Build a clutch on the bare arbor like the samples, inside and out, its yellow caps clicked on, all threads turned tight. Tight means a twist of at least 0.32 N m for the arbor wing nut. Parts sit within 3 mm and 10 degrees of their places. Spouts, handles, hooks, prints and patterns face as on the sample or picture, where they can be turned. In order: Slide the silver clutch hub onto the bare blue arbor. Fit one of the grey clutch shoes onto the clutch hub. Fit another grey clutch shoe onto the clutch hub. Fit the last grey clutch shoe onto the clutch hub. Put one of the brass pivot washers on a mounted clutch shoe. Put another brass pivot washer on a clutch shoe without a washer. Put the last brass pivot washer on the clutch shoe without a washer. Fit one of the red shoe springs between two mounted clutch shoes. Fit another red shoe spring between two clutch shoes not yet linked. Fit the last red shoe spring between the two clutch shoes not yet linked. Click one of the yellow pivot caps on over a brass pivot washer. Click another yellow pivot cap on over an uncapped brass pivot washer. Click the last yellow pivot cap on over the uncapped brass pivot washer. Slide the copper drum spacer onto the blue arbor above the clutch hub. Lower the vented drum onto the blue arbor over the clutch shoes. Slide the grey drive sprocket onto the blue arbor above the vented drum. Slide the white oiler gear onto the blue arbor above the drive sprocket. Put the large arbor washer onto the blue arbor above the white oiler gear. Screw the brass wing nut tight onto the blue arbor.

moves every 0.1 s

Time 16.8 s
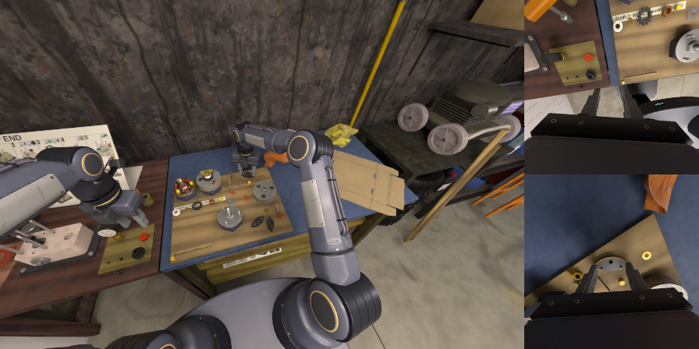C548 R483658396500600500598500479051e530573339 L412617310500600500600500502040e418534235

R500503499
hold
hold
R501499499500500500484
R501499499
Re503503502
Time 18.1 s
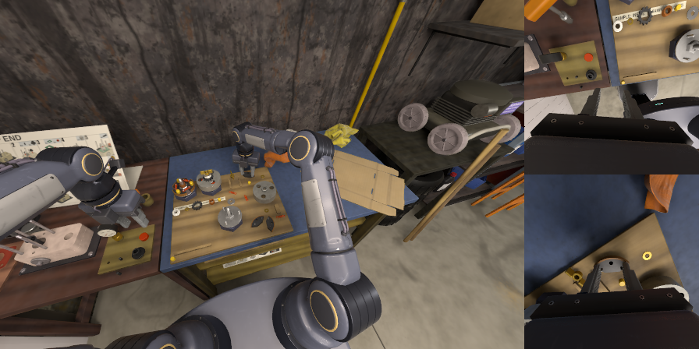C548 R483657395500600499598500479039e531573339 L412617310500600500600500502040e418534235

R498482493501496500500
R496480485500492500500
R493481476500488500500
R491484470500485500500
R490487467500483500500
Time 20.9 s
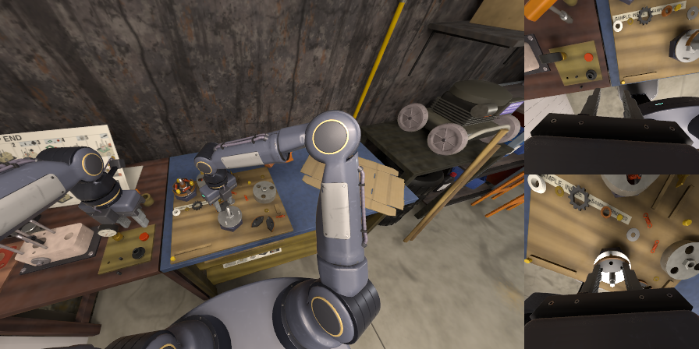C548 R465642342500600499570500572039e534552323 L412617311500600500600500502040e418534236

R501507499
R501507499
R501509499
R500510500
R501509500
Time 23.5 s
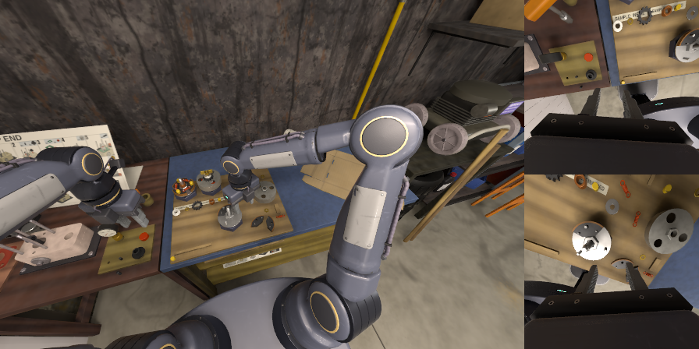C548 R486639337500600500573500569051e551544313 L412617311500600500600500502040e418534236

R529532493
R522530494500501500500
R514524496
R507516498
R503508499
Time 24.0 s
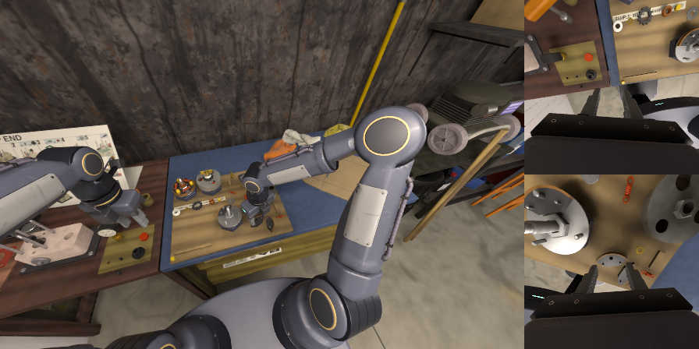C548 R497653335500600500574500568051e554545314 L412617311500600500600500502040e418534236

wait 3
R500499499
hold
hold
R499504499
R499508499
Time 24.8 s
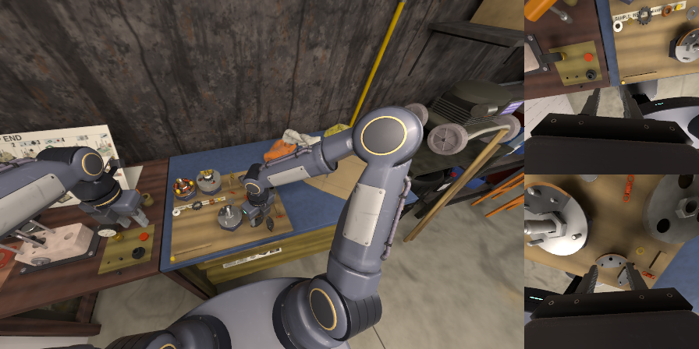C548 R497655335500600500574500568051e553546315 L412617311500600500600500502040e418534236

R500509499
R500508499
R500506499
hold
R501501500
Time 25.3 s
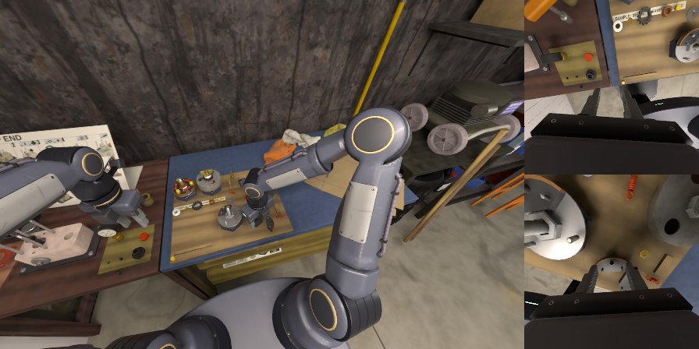C548 R496658335500600500574500568051e552547317 L412617311500600500600500502040e418534236

R501500500500501500484
hold
R500499499
hold
hold
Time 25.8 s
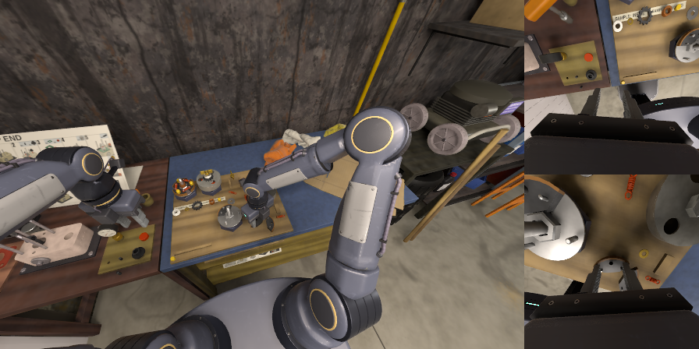C548 R496659335500600500574500567039e551547318 L412617311500600500600500502040e418534236

hold
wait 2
R500493499
R500486499
R500477499500498500500e511494490
R499471499500496500500
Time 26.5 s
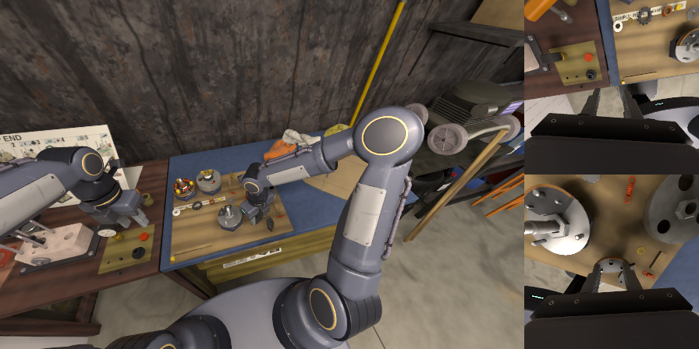C548 R496651335500600500573500568039e554545315 L412617311500600500600500502040e418534236

R497469499500491500500
R493472499500485500500
R492478498500482500500
R492484498500481500500
R492488498500482500500
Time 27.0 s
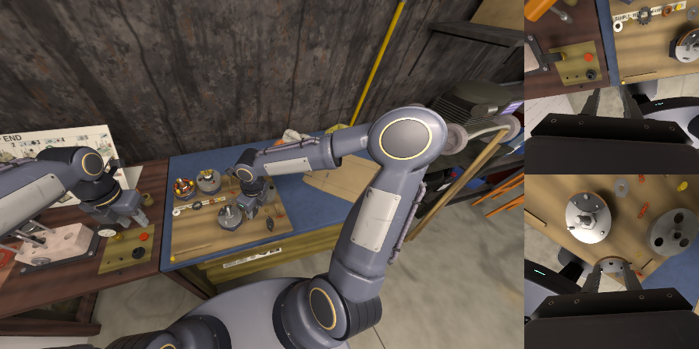C548 R492639334500600500549500587039e557543311 L412617311500600500600500502040e418534236

R492488498500482500500
R492490498500481500500
R492491499500481501500
R492492498500482501500
R492493498500483500500
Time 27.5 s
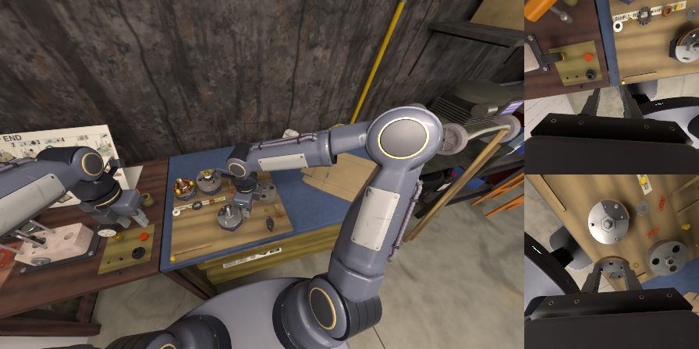C548 R488635334500600499517501599039e556544312 L412617311500600500600500502040e418534236

R492493498501482500500
R492494498501481500500
R492494498500481500500
R492495499500482500500e498507510
R492495499500482500500
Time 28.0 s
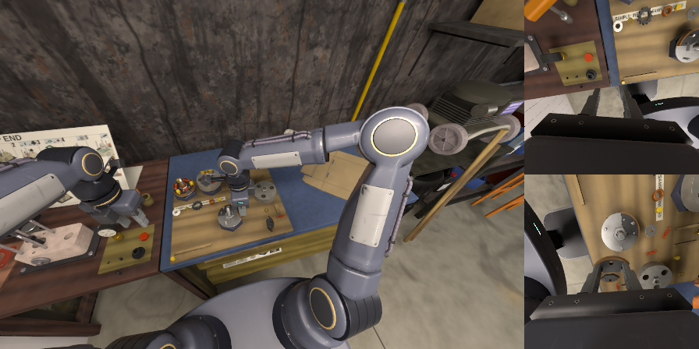C548 R483632333500600500481500598039e554546316 L412617311500600500600500502040e418534236

R492496498500482500500
R492496498500482500500
R492497498500481500500
R492497498500481501500
R492498498500482501500
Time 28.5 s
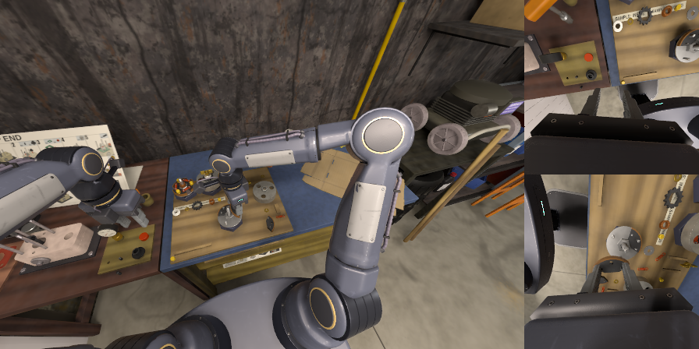C548 R478630333500600500448500585039e552549319 L412616311500600500600500502040e418534236

R493499498500482500500
R492499498500482500500
R492499498500481500500
R492500498500481500500
R492502498500482500500
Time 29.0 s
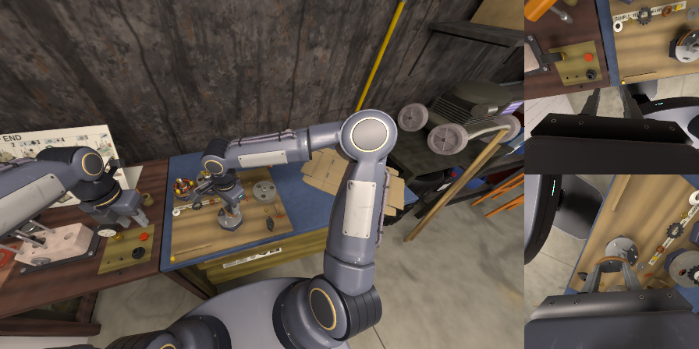C548 R474631332500600499422501562039e549552323 L412616311500600500600500502040e418534236

R492503498501482500500
R492504498501482501500
R492505498500482501500
R493508499500483500500
R494512498500485500500e493513512
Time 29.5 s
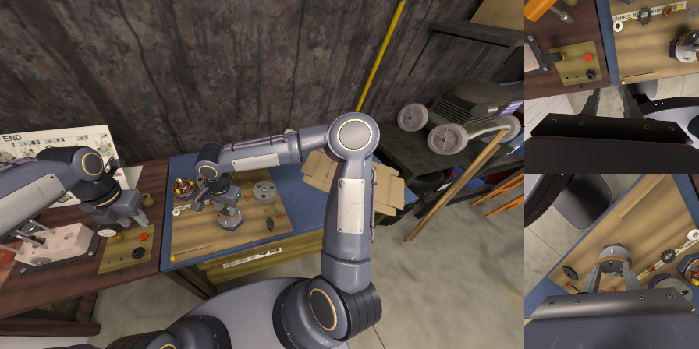C548 R469635332500600500406500533039e545556328 L412616311500600500600500502040e418534236

R496514498500489500500
R499513499500494500500
R500507499
R500502499500499500500
hold
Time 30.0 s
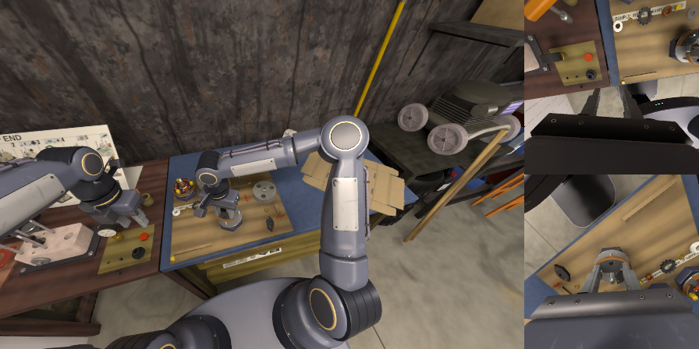C548 R468639331500600500403500524039e543560331 L412616311500600500600500502040e418534236

hold
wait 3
R502505499
R502510499500501500500
R501510499
R501506499
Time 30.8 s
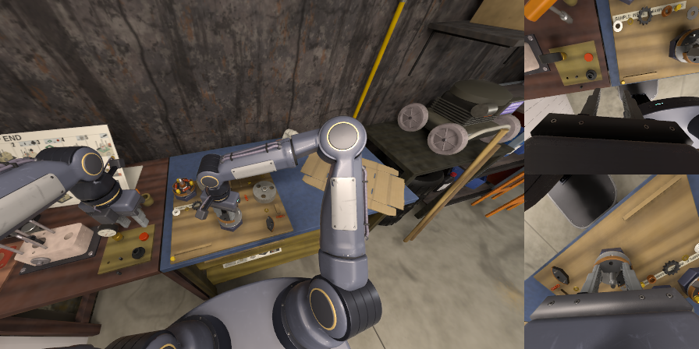C548 R468643331500600500403500525039e543561332 L412616311500600500600500502040e418534236

R501507498
R501509499
R501510499
R500509499
R500506499
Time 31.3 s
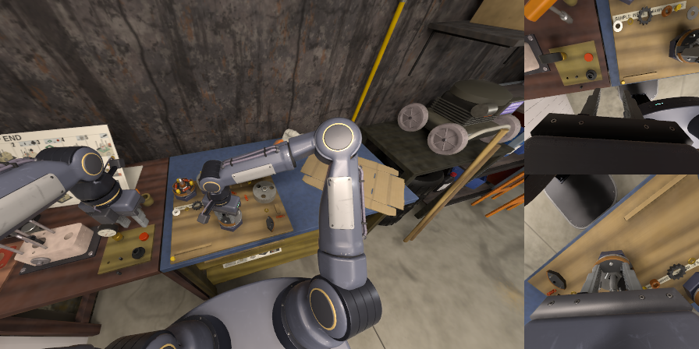C548 R468648331500600500403500525039e542562333 L412616311500600500600500502040e418534236

R501503499
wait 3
R501500500500500500510
R501500500500500500504
hold
hold
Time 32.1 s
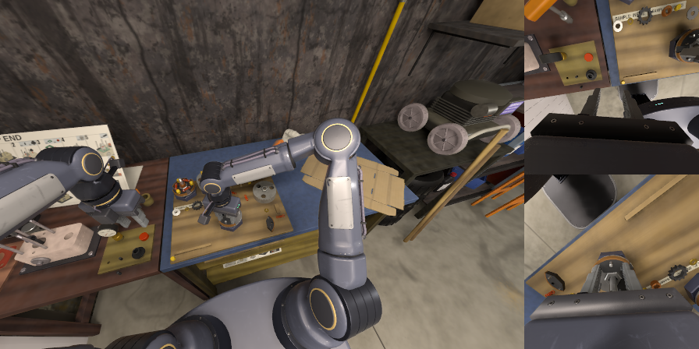C548 R468649331500600500403500525042e541563334 L412616311500600500600500502040e418534236

hold
hold
R500495499
R500488499
R502478499500501500500
R504469499500503501500
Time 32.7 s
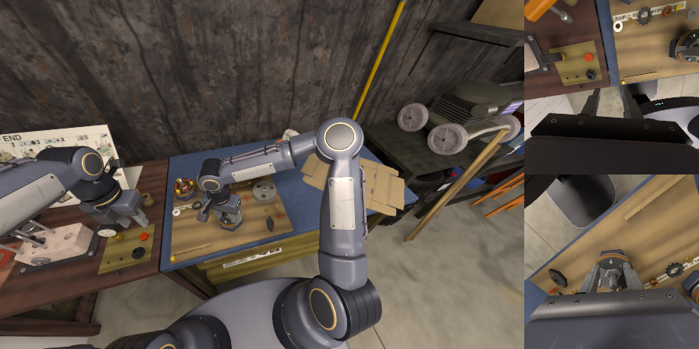C548 R468644331500600500403500526043e543561332 L412616311500600500600500502040e418534236

R509468500500507500500
R516475500500513500500
R521484500500517500500
R523493500500518500500e520491489
R523501500500518500508
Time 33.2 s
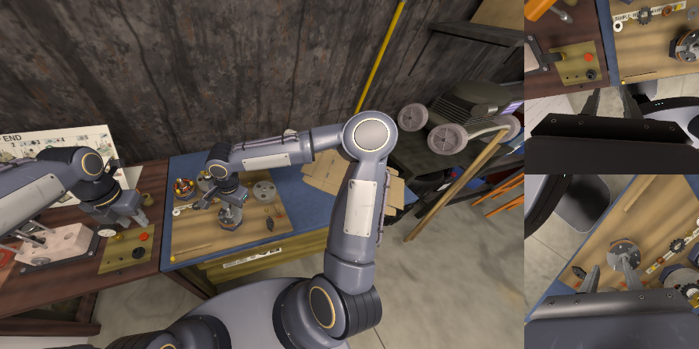C548 R477633332500600500413500548043e552553325 L412616311500600500600500502040e418534236

R522505501500518500500
R522508500500519499500
R522510500500518500500
R522511500500518500500
R522513500500518500500
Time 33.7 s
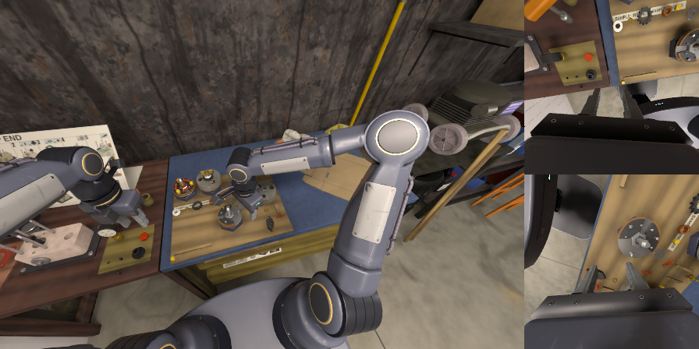C548 R488638332500600500434500575051e560549318 L412617311500600500600500502040e418534236

R522515500500518500500
R522515501500518500500
R522516501500518500500
R522517500500518499500
R521517500500517499500
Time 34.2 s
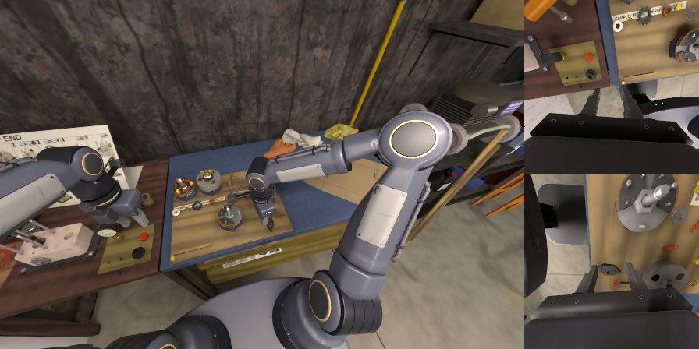C548 R500647333500600500464500593051e564547314 L412616311500600500600500502040e417534236

R518516500500515500500
R514513500500512500500
R511510500500508500500
R506506499500504500500
hold
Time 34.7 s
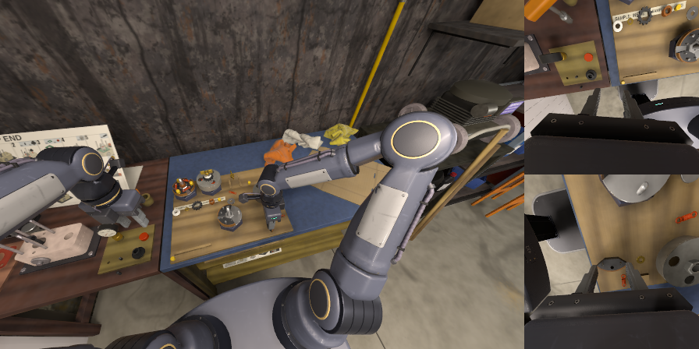C548 R507654333500600499483501599051e566548313 L412616311500600500600500502040e417534236

hold
hold
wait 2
R500504500
R499508500
R499509500
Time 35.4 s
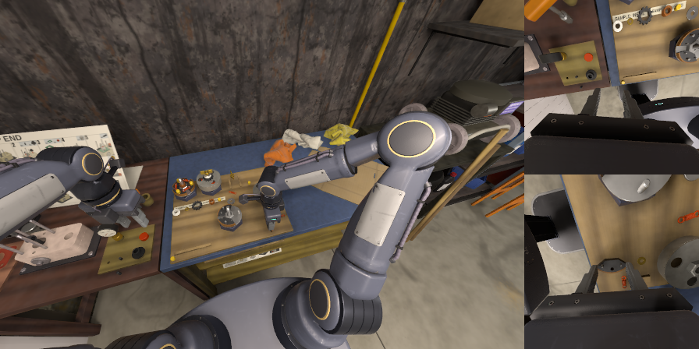C548 R507656333500600499483501599051e565548315 L412616311500600500600500502040e418534236

R500508499
R501506499
R500503499
R500501499
hold
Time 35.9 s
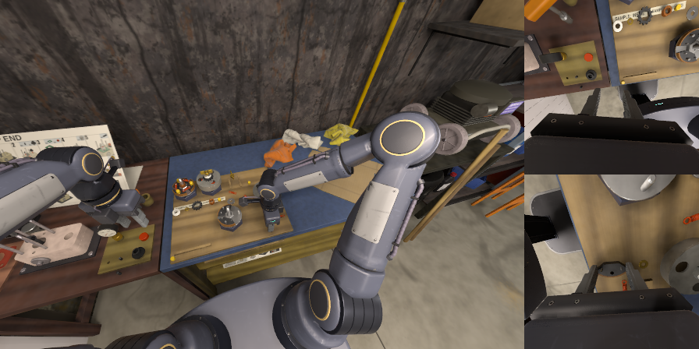C548 R507659333500600499483501599051e564550317 L412616311500600500600500502040e418534236

hold
R501499499501500500484
hold
R500499499500500500500
hold
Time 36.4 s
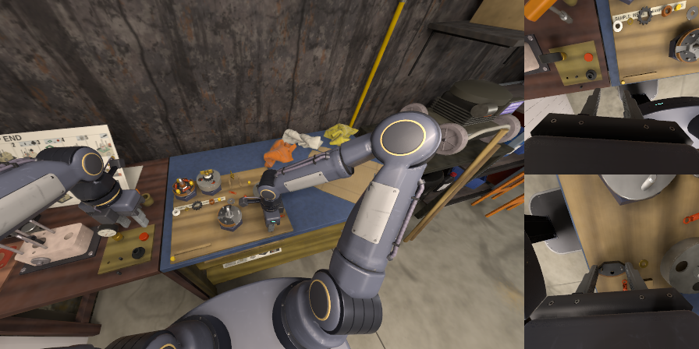C548 R507658333500600500483500599043e564549317 L412616311500600500600500502040e418534236

hold
hold
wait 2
R500494499
R499488499e505498495
R493482501
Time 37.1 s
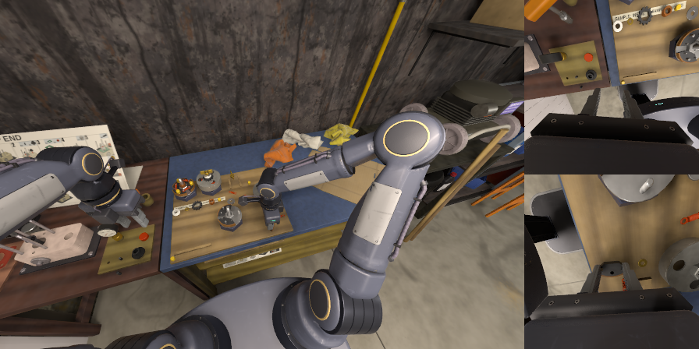C548 R506656333500600500483500599039e565549316 L412616311500600500600500502040e418534236

R486479503500499500500
R474476505500497500500
R464475506500496500500
R459476506500496500500
R459478506500496500500
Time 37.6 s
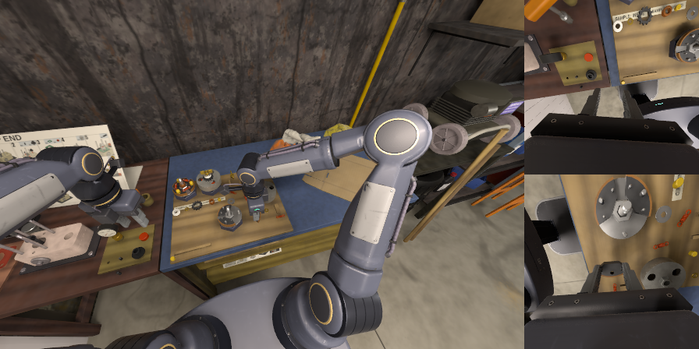C548 R491644336500600499478501598039e558549319 L412616311500600500600500502040e418534236

R463483506500497501500
R467488506500497501500
R478495504
R487500502501499500500
R494501500
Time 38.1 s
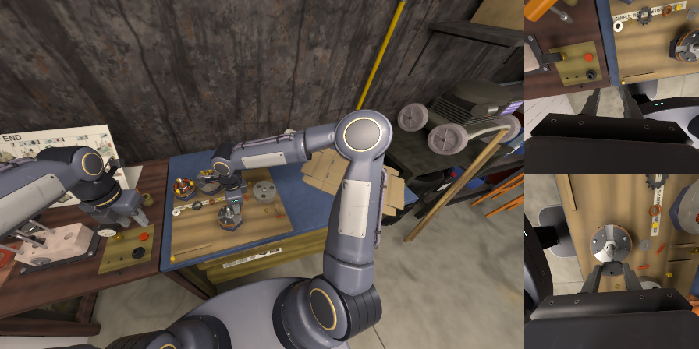C548 R476639339500600500474501596039e548552324 L412616311500600500600500502040e418534236

hold
hold
hold
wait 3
R501505499500499500500
R501510499500498500500
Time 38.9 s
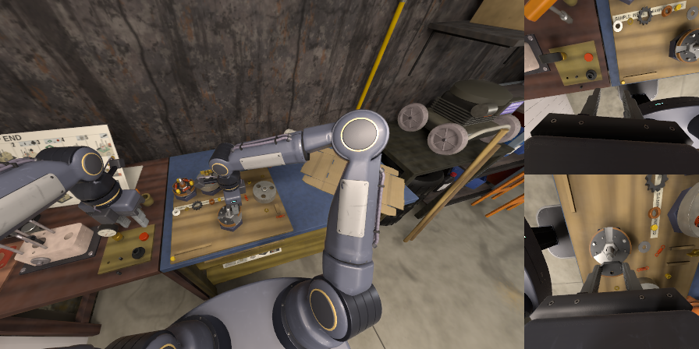C548 R476640339500600500473500596039e547553325 L412616311500600500600500502040e418534236

R501510499
R501507499
R501507499
R501509499
R501510499e499507507
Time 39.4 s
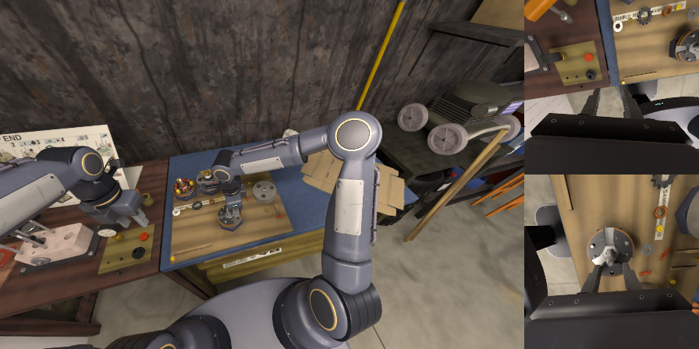C548 R476646339500600500472500596039e546554326 L412616311500600500600500502040e418534236

R501509500e499507507
R501506500
R501503499
hold
hold
R501500499500500500510
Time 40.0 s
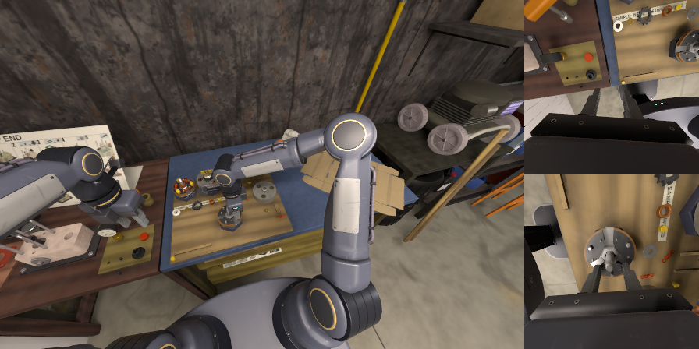C548 R476649339500600500472500596039e546556328 L412617311500600500600500502040e418534236

R501500499500500500504
hold
hold
R500495499
R500488499
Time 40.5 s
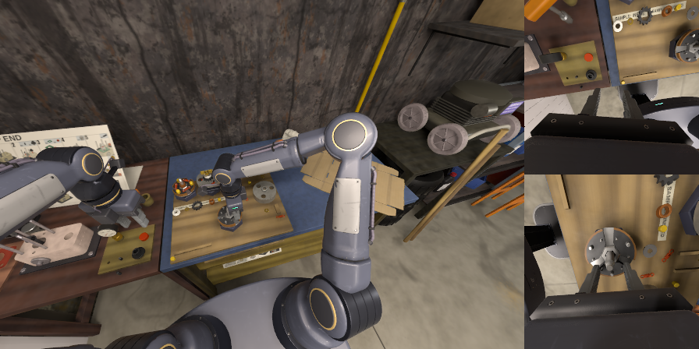C548 R476648339500600500472500596043e546556328 L412617311500600500600500502040e418534236

R506485501500501500500
R516487505500503500500
R528493509500505500486
R539501512500506500500
R543508513500507500500
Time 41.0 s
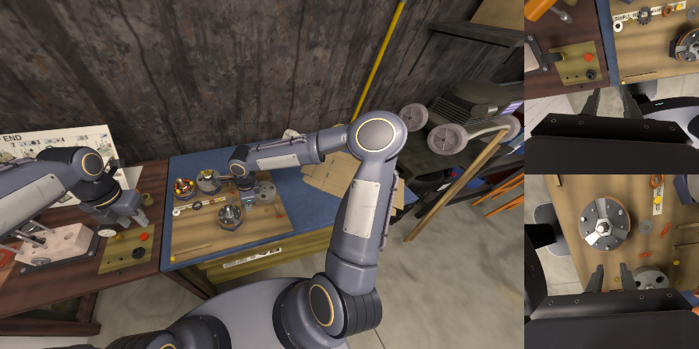C548 R489645344500600500480500598029e555552323 L412617311500600500600500502040e418534236

R543512513500507500500
R538515511500506500500
R531518509500505500500
R521518506500504500500
R512515503
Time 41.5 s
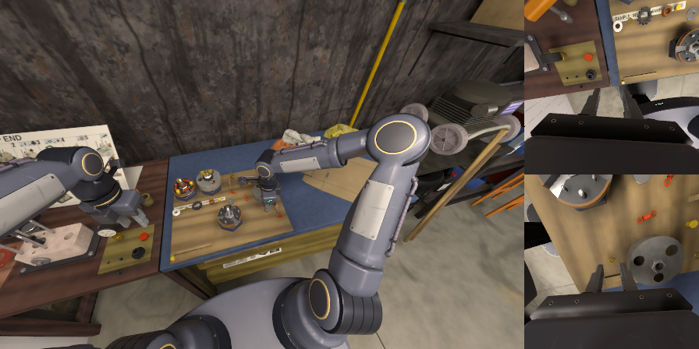C548 R505654349500600499489501599029e565552320 L412617311500600500600500502040e417534236

R505510500
hold
hold
hold
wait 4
R500500500
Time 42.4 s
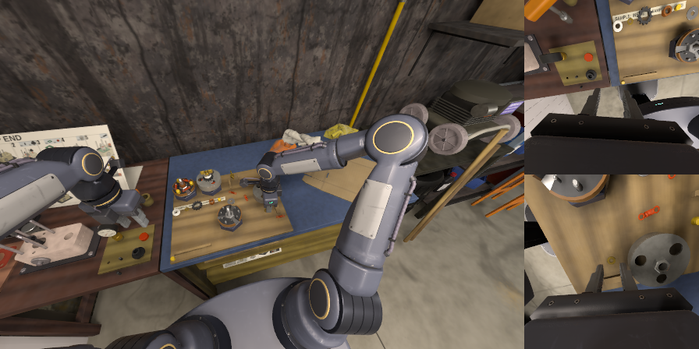C548 R506656349500600499489501599029e565553321 L412617311500600500600500502040e418534236

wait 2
R500499499
hold
R500500499
R500505498
R499510498500501500500e499507507
R500512498e499508508
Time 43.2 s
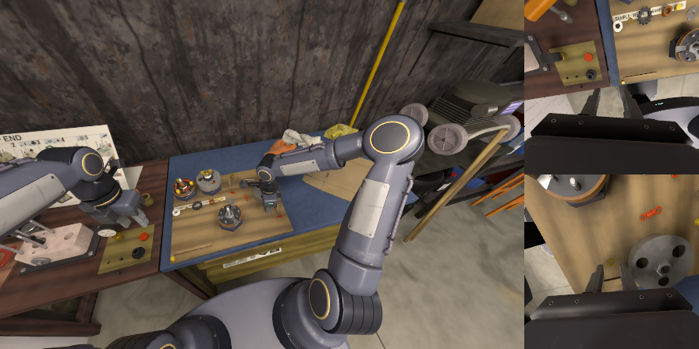C548 R506658349500600499490501599029e564555323 L412616311500600500600500502040e418534236

R501510499
R500507499
R500504499
hold
hold
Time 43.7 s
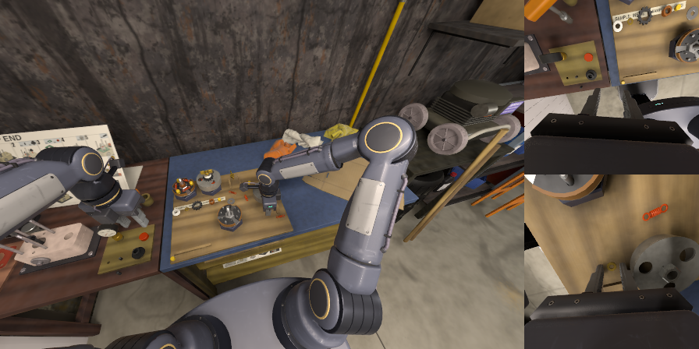C548 R506661349500600500490500600029e564556325 L412616311500600500600500502040e418534236

R501500499500500500485
hold
hold
hold
hold
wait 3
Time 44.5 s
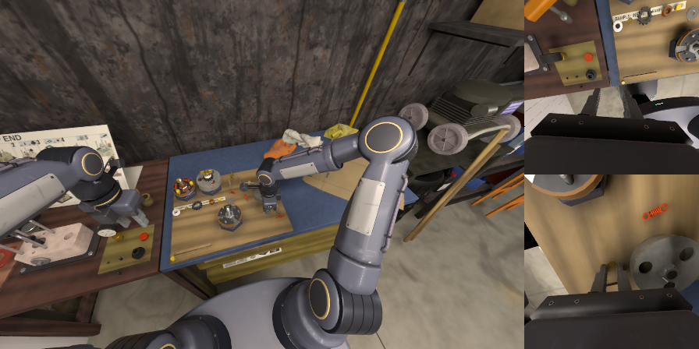C548 R506661349500600500490500600016e564556324 L412616311500600500600500502040e418534236

R500494499
R499488498
R494483497500499500500
R487480496500498500500
R478477493500496500500
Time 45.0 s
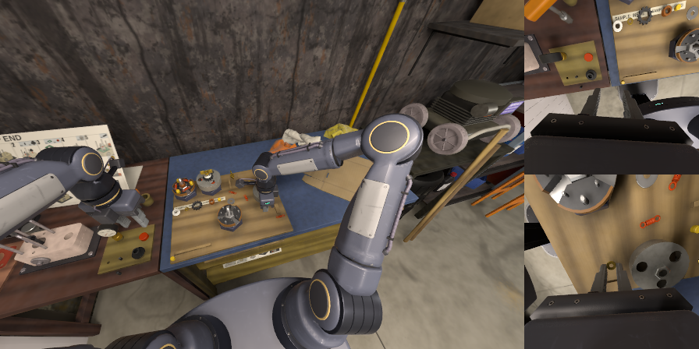C548 R502654348500600499488501599016e563554322 L412616311500600500600500502040e417534236

R469476489500494500500
R465476487501493500500
R464477487500493500500
R469482489500494500500
R473486491500495500500
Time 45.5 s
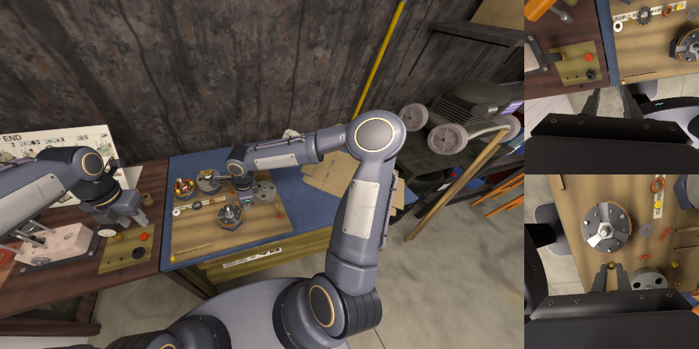C548 R484642342500600500476500597016e554552323 L412616311500600500600500502040e418534236

R481490493500496500500
R488494495e494503505
R494498497500499501500
R499499499
hold
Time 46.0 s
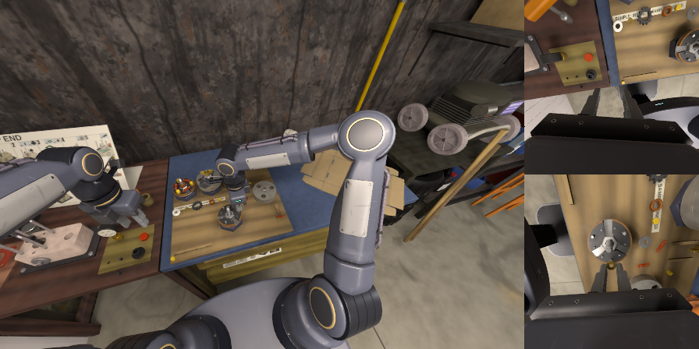C548 R479640340500600500473500596016e550553324 L412617311500600500600500502040e418534236

hold
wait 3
R502509499
R502518499
R502516500
R501509500
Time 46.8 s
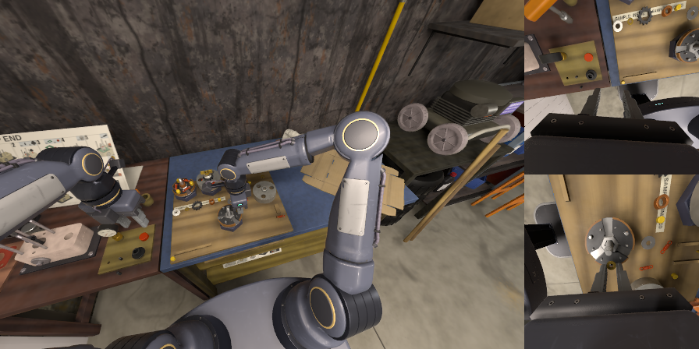C548 R480646340500600500473500596016e549554326 L412617311500600500600500502040e418534236

R501507499
R501507499
R501506499
R500503499
hold
